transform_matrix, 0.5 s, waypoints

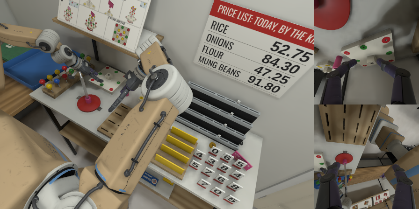R 392 -70 1062, -43 42 -80, -90 -31 31, 126, tips 0 -74 146, 0 74 147. L 548 189 927, 52 -24 -82, 40 92 -2, 48, tips 0 33 146, 0 -32 147. Base. Camera 36 -380 1617, 59 23 -77, 48 -87 12
right matrix: 0.120 -0.896 -0.428 0.392 -0.853 -0.314 0.417 -0.070 -0.508 0.315 -0.802 1.062; gripper: 0.126; thumb: 0.000 -0.074 0.146; index: 0.000 0.074 0.147
left matrix: -0.751 0.401 0.525 0.548 0.318 0.916 -0.245 0.189 -0.579 -0.017 -0.815 0.927; gripper: 0.048; thumb: 0.000 0.033 0.146; index: 0.000 -0.032 0.147
base: 0.000 0.000 0.000

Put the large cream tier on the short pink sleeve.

right matrix: 0.120 -0.896 -0.428 0.392 -0.852 -0.314 0.418 -0.071 -0.509 0.314 -0.801 1.062
left matrix: -0.809 0.019 0.587 0.593 0.009 1.000 -0.020 0.177 -0.588 -0.011 -0.809 0.924; gripper: 0.049
